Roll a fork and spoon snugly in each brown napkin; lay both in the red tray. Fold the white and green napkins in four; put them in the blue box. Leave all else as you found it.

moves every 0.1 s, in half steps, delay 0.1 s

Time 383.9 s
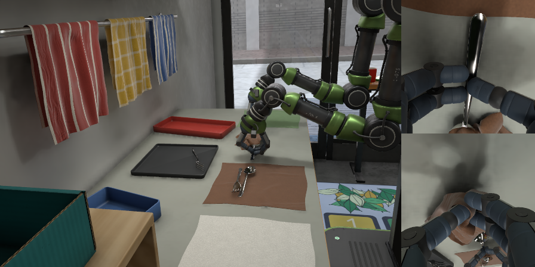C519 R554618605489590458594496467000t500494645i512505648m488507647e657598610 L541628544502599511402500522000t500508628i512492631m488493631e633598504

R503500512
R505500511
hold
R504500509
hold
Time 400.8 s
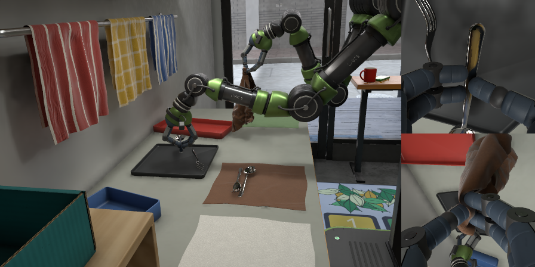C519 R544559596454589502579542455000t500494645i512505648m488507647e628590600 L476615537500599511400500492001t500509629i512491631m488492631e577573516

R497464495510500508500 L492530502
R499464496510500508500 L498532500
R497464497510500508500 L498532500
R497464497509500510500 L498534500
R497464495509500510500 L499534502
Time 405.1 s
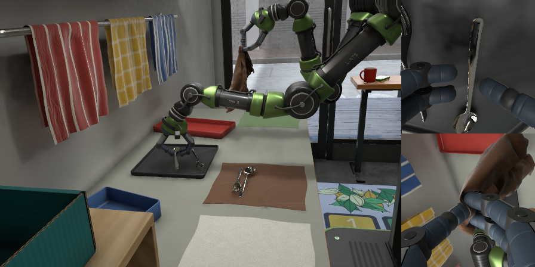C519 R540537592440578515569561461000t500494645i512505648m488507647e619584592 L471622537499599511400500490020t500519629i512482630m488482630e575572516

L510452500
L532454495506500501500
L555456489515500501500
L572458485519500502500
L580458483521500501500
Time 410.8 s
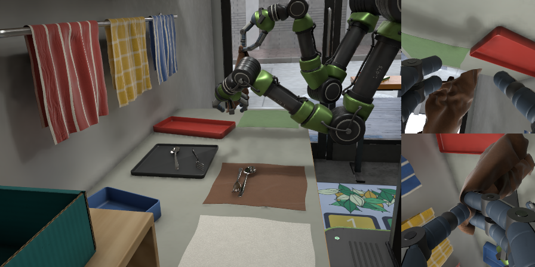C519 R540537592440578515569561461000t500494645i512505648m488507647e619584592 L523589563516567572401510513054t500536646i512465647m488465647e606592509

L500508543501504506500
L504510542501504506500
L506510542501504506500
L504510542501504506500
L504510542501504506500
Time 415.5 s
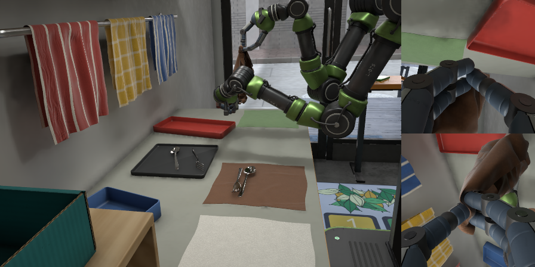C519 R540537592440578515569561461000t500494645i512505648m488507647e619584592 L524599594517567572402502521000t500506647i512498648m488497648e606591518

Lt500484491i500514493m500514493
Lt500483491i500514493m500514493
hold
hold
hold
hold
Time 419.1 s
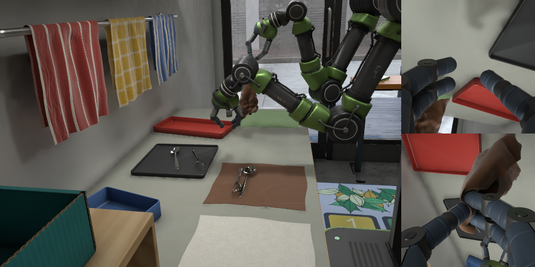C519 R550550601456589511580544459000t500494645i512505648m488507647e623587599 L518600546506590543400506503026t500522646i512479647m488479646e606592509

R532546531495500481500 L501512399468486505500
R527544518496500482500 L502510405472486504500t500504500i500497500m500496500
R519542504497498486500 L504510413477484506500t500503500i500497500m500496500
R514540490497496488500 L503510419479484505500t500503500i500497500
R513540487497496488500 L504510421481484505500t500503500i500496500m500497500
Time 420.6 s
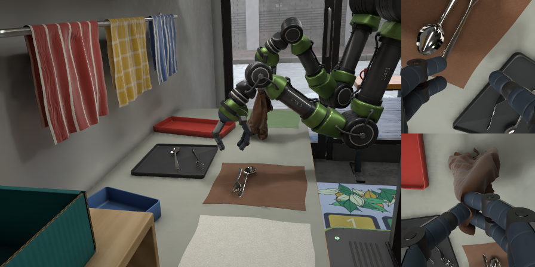C519 R555577583487598515592518464000t500494645i512505648m488507647e632591594 L518604507493599511402495480043t500531646i512470647m488470646e613595504

R490556439502498489500
R491558443500498490500
R492558442500496490500
R492558442500496490500
R491558443500496492500
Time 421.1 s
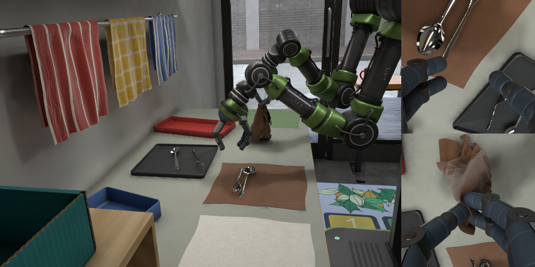C519 R553588569495598517594511466000t500494645i512505648m488507647e632590590 L518604507493599511402495479043t500531646i512470647m488470646e613595504

R491558445500496492500
R492560450498496492500
R494566458
R496570464499496496500
R497572468499496496500
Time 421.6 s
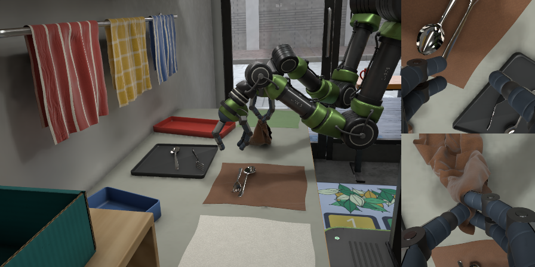C519 R551599559500598518595505469000t500494645i512505648m488507647e631589587 L518604507493599511402495479043t500531646i512470647m488470646e613595504

R497570468497496497500
R495570468497496497500
R495570468
R497566470500496498500
R499548480
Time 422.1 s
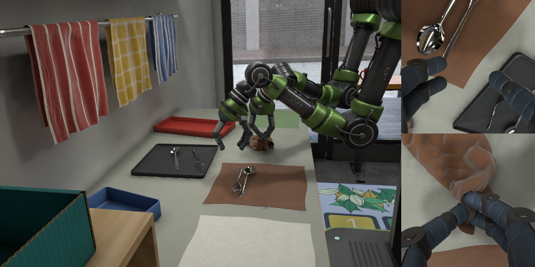C519 R549615551503599517596502471000t500494645i512505648m488507647e632589586 L518604507493599511402495479043t500531646i512470647m488470646e613595504

hold
R501510498
hold
hold
hold
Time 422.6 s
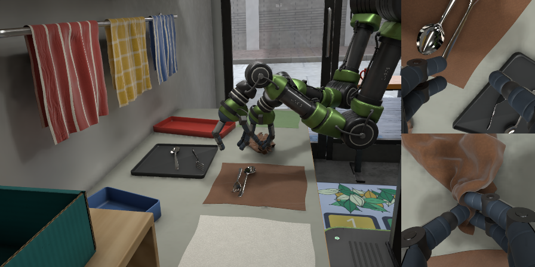C519 R549621548503598517596501473000t500494645i512505648m488507647e633589585 L518604507493599511402495479043t500531646i512470647m488470646e613595504

hold
Rt500517490i500485492m500485492
R502502501t500501497i500501497m500500497
Rt500484500i500517499m500517499
R502504500t500477501i500523500m500520500
Rt500473501i500525500m500524500
R502504500t500485500i500515500m500513500
Rt500494500m500506500
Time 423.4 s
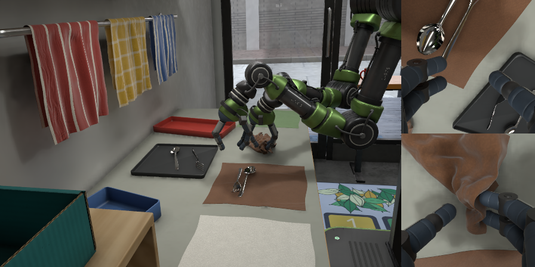C519 R549621548503598517596501473032t500475646i512524647m488524647e633589585 L518604507493599511402495479043t500531646i512470647m488470646e613595504

R502504500i500501500
hold
R502504500
hold
R502504501
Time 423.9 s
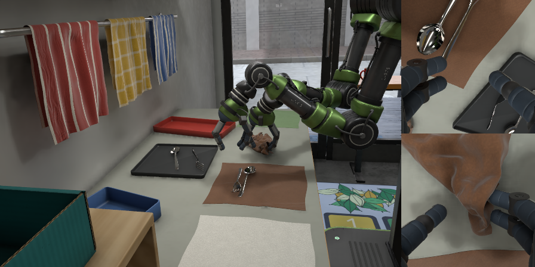C519 R549621547503598517596501473045t500469645i512530646m488530646e633589585 L518604507493599511402495479043t500531646i512470647m488470646e613595504

R502504501
R502504501
R502504500
R502500501
R502484508
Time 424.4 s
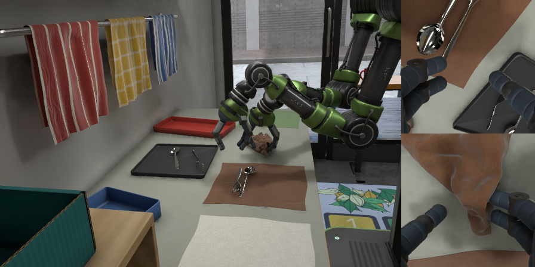C519 R549622547503598517596501473045t500469646i512530646m488530646e633589585 L518604507493599511402495479043t500531646i512470647m488470646e613595504

R500466516502500500500
R501454520
R499448523504500499500
R500446525
R500446527504500499500
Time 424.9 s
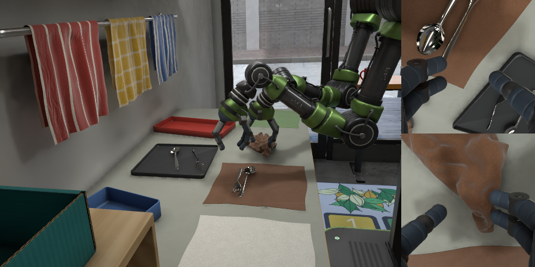C519 R549616549504598518596501473044t500469646i512530646m488530646e632589585 L518604507493599511402495479043t500531646i512470647m488470646e613595504

R502446536506500499500
R504448550508500498500
R506450560510500498500
R505450565510500498500
R505450567510500498500
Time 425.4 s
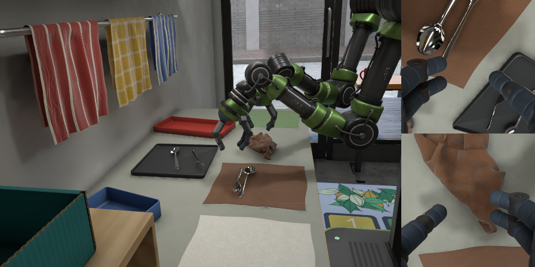C519 R549604557505597522596502473044t500469646i512530646m488530646e630588586 L518604507493599511402495479043t500531646i512470647m488470646e613595504

R505448567509500496500
R505448567510500498500
R506452562508500498500
R507466546506500499500
hold
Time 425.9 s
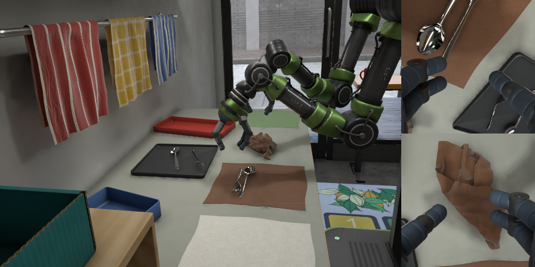C519 R549593571506596528596502473044t500469646i512530646m488530646e628588588 L518604507493599511402495479043t500531646i512470647m488470646e613595504

hold
hold
hold
R507508523496504501500 L521498520507506496500
R513514546491506504500 L539496536513512495500
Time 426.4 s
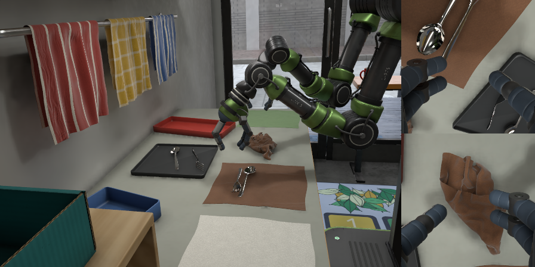C519 R550591574507595530596502473044t500469646i512530646m488530646e627588589 L518604507493599511402495480043t500531646i512470647m488470646e613595504

R517518564487508505500 L555494549519514492500
R518518568485508506500 L560492554519516492500
R519518570487510505500 L560492556520516491500
R518520568487510505500 L560494556520518491500
R518520568487510505500 L560494556520518489500
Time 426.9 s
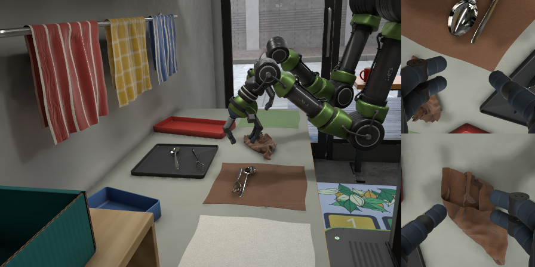C519 R553594586505598521594502467044t500469646i512530646m488530646e632591596 L529602517500597524401503490043t500531646i512470647m488470646e618596504

R518520566487508505500 L558494552520516489500
R513514548491506504500 L542496537
L524498521507506496500
hold
R501502504
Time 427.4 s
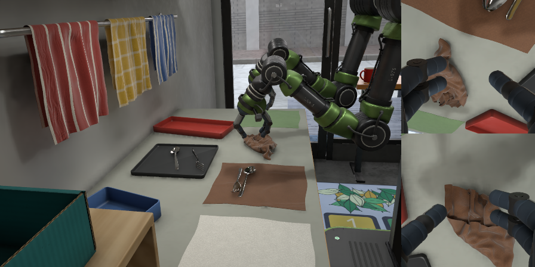C519 R555597596503599513593502463044t500469646i512530646m488530646e638594602 L538601525508594533400508499043t500531646i512470647m488470646e622597503

hold
hold
hold
R495518503496500501500t500501500 L514514515491504504500
R486536501492502502500 L525530527483508506500i500501500
R480550503488502503500t500504499i500497500m500497500 L533542537475512508500
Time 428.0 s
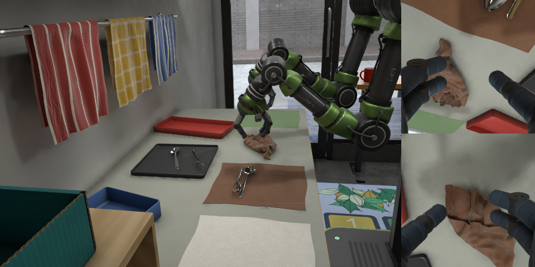C519 R555598596503599513593503463044t500469646i512530646m488530646e639594602 L538602526508594532400508499043t500531646i512470647m488470646e623597504

R478552503488502503500t500501500i500499500m500498500 L538544538471514509500
R478554503488504503500t500503500i500498500m500498500 L538544540471514509500
R478554501489504505500t500500501i500500501 L538544538472514511500t500499500m500501500
R478554501487504505500i500499500 L538546538472514511500
R480554501489502505500t500499500 L537546536473512508500
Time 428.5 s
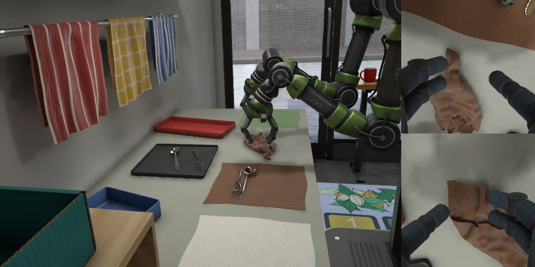C519 R550608596501600505592501460040t500472645i512528647m488528646e640595604 L545611532504599513400503508043t500531646i512471647m488470646e633598504

R484550502 L531542534481508507500
R490546502494500501500 L523540527
R495544503i500501500 L515540521496502501500
R499542502 L513540520
R499542502 L511538520
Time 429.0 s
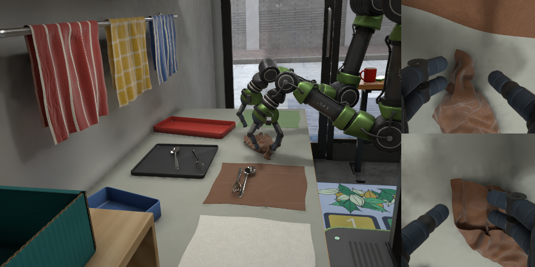C519 R546618595500600500591500460040t500471645i512527646m488528646e642595605 L550619538500600500401500513042t500530646i512471647m488471646e639598502

R499540502500500502500 L510536518
R499534504 L510530514
R501526504 L506524509
R502520501 L503518503
R502516501 L502516501
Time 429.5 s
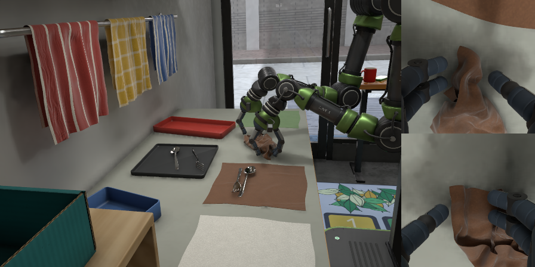C519 R546625596499600500591500460041t500471645i512528646m488528646e645596605 L552626541500600500401500513042t500530646i512471647m488471646e641598500

R502512501
hold
hold
hold
Rt500504500i500496500m500496500 Lt500495500i500504500m500504500
Rt500505500i500495500m500495500 Li500505500m500505500
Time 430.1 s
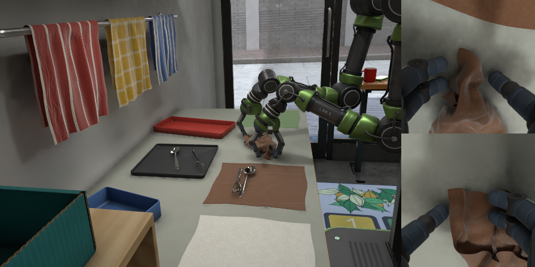C519 R546627596499600500591501460041t500471645i512528646m488528646e645596605 L552628541500600500401500513042t500530646i512471647m488471646e642598500

Rt500505500 Lt500494500
Rt500505500i500495500m500495500 Lt500494500i500505500m500505500
Rt500505500i500495500m500495500 Lt500494500i500505500m500505500
Rt500505500i500495500 Lt500494499i500505500
Rt500505500i500495500m500495500 Lt500493499i500505500m500505500
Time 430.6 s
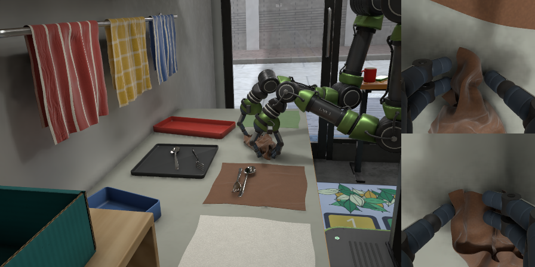C519 R546627596499600500591501460027t500478645i512522646m488522646e645596605 L552627541499600501401499513032t500525646i512476647m488477646e642598500

Rt500505500i500495500m500495500 Lt500493499i500505500m500505500
Rt500505500i500495500m500495500 Li500505500
Rt500505500i500495500m500495500 Lt500495500i500505500m500505500
Rt500505500i500495500m500495500 Lt500496500i500505500m500505500
Rt500505500i500495500m500495500 Lt500496500i500505500m500505500
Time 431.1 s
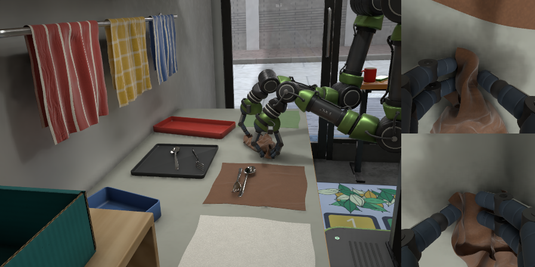C519 R546627596499600500591501460013t500485645i512515647m488515646e645596605 L552628541500600500401500513018t500517645i512480647m488484646e642598500

Rt500505500i500495500m500495500 Lt500496500i500506500m500505500
Rt500505500i500495500m500495500 Lt500496500m500505500
Rt500505500i500495500m500495500 Lt500496500i500507499m500505500
Rt500505500i500495500m500495500 Lt500495500i500507499m500505500
Rt500505500i500495500m500495500 Lm500505500
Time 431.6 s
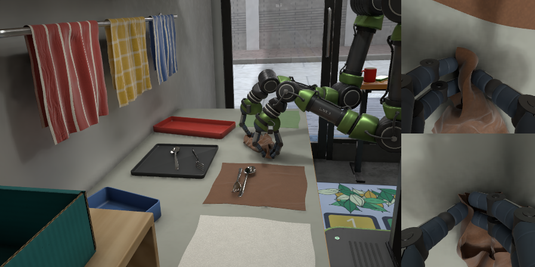C519 R546627596499600500591501460000t500492646i512508647m488509647e645596605 L552627541500600500401500513009t500512645i512481647m488490647e641598500

Rt500505500i500495500m500495500 Lt500495500i500507499m500505500
Ri500494499m500494499 Lt500495500m500506500
Rt500505498i500496498m500496498 L500506502t500495500i500506500m500506500
Rt500512494i500490495m500490495 Lt500494500i500505500
Rt500518490i500486493m500486493 Lt500496499i500505500
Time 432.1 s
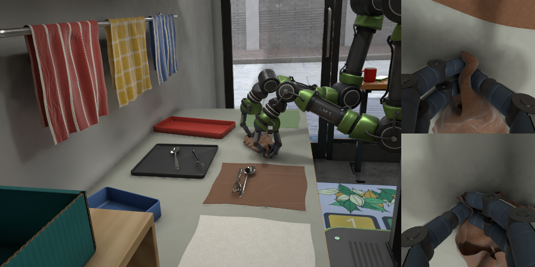C519 R546627596499600500591501460000t500494647i512506648m488506648e645596605 L552627541500600501401500513000t500507646i512488647m488494648e641598500

Rt500519490i500484493m500484493 Lt500498498i500506499m500504498
Lt500498498i500507499
Rm500485493 Li500507499
Lt500498499
Li500507499m500503499
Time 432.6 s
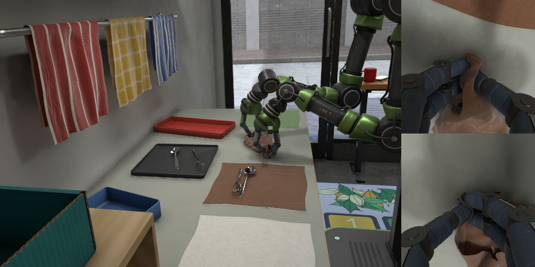C519 R546627596499600500591501460000t500495646i512505647m488505647e645596605 L552627541500600501401500513000t500507646i512493648m488494648e641598500

Lt500495498i500504498m500505498
Lt500489495i500509496m500510496
Lt500483491i500513493m500514493
Lt500482491i500514493m500515493
hold
hold
hold
R502502501
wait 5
R502502501
hold
hold
R503502503
hold
hold
R502502501
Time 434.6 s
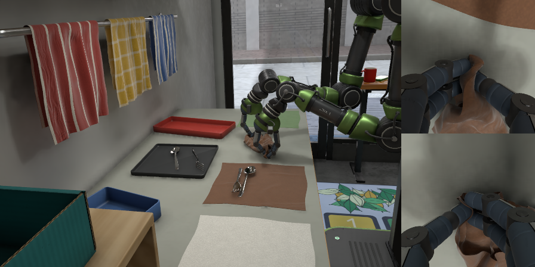C519 R546627596499600500591501460000t500495646i512505648m488505647e645596606 L552627541500600501401500513000t500506646i512494647m488494647e641598500

hold
L500504502
R502494501 L500496502
R502486501 L500488502
R502478501 L500480502
R502474501 L503474503
R502474501 L503472503
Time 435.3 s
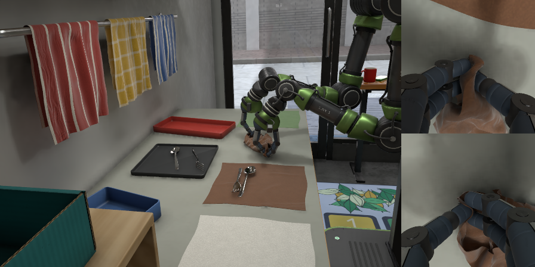C519 R546625595499600500591501460000t500495646i512505648m488505647e645596605 L552625541500600501401500513000t500506646i512494647m488494647e641598501

R502474501 L503472503
R503474503 L502474501
R501476504 L502476501
R501484504 L502482501
R502492501
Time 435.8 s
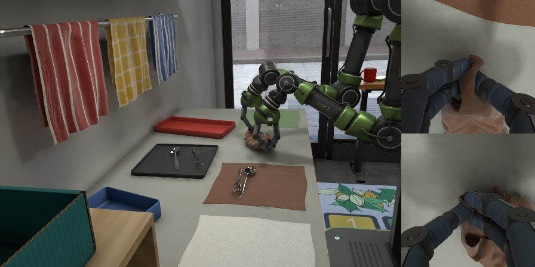C519 R546619596499600500591501460000t500495646i512505648m488505647e643595605 L552620541500600501401500513000t500506646i512494647m488494647e639598502

hold
hold
hold
R503492505500498500500 L499492504500498500500
R508482506500494500500 L497482507500494500500
R510474508500492500500 L498474509500492500500
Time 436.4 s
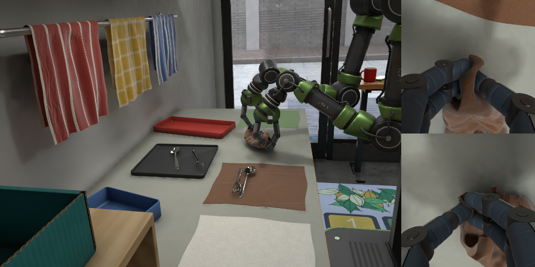C519 R547618596499600500592501460000t500495646i512505648m488505647e643595605 L552618541500600501401500513000t500506646i512494647m488494647e638598502

R510472508500490500500 L498472509498492500500
R511472510500490500500 L498470509498492500500
R511472510500490500500 L497470507500492500500
R511472510500490500500 L497472507500492500500
R512472509500490500500 L497472507500492500500
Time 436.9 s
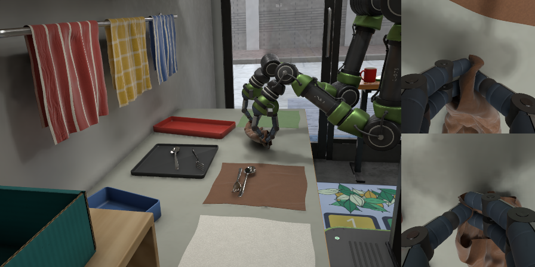C519 R548612597499600500594501467000t500495646i512505648m488505647e643595606 L551612542500600500400500507000t500506646i512494647m488494647e634598504

R511472510500490500500 L498472509500492500500
R510472508500490500500 L498470509500492500500
R510472508500490498500 L496470509500492500500
R510472508500490498500 L496472507500494500500
R508480506 L499482504
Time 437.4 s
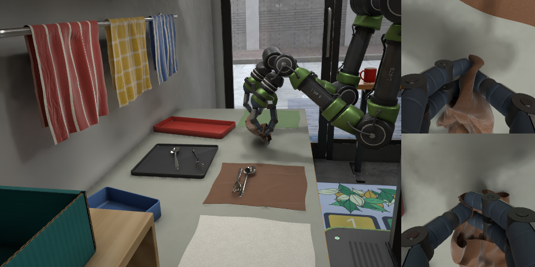C519 R550605598499600500596501473000t500495646i512505647m488505647e642595606 L550606544500600501400500501000t500506646i512494647m488494647e630598507

R505490505500496500500 L501490504
R505498503 L503498503498498500500
hold
hold
hold
